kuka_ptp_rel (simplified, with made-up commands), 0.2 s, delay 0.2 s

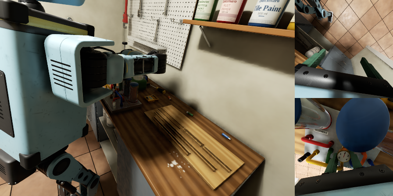R joints 97 21 -99 98 -96 80 80, 431 -55 95, 1 0 -100, -3 -100 0, 36. L joints -14 68 41 134 86 -113 31, 252 447 194, 0 -1 -100, 0 100 -1, 110. Torso joints 503. Base. Camera -287 -562 538, 81 31 -50, 42 -90 12

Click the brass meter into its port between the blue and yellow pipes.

R: PTP_REL {A1 -0.45, A2 -0.03, A3 -0.28, A4 -0.04, A5 -0.49, A6 -0.37, A7 0.10}
R: GRIP(22.6)
